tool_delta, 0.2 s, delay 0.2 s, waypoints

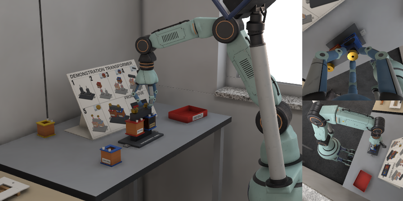R -21 571 1941, 0 100 0, 99 0 -15, 36, tips 0 -26 146, 23 13 147, -22 13 146. Base. Camera 717, 0 28 96, 100 1 0

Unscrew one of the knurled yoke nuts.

R500500500500500506494t500504500i495497500m503498500 B499500500
